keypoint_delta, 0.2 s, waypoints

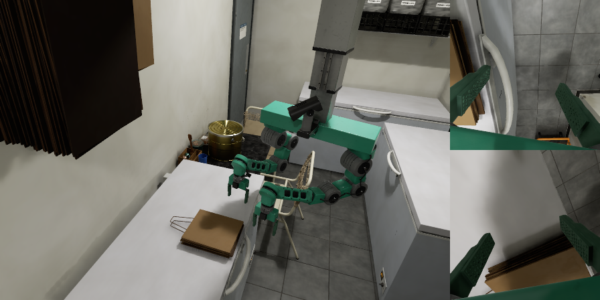R 120 1130 1400, 0 100 0, 83 0 -55, 104. L 251 1130 1152, 0 100 0, 83 0 -55, 104. Base. Camera 1243, 2 50 87, 100 -4 0

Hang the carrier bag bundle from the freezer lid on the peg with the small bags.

R499500499500499501500500501 L500500499498500501498499501 B557575389
